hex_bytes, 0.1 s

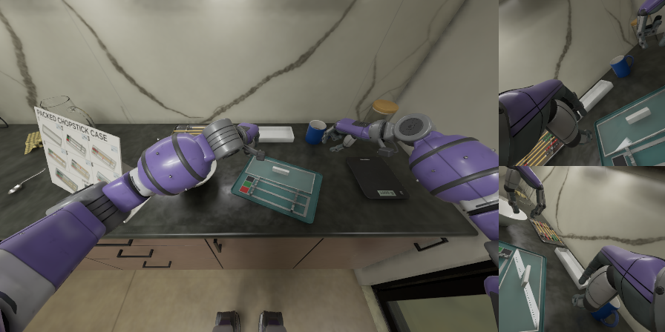R 283 394 447, -22 94 26, -60 -34 72, 12, tips 15 28 124, 16 65 125, 6 43 75, -10 40 66. L 9 386 415, 9 96 26, -31 28 -91, 27, tips 15 -25 124, 21 -68 125, 4 -68 125, -12 -69 122. Base. Head 0 49. Camera 732, 0 75 66, 100 0 0

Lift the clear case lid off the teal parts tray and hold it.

800800800800800800DFF8008008008008008008008008008008008008E778888D76B804824B6D800800800800800800800800800800800800800800800800800
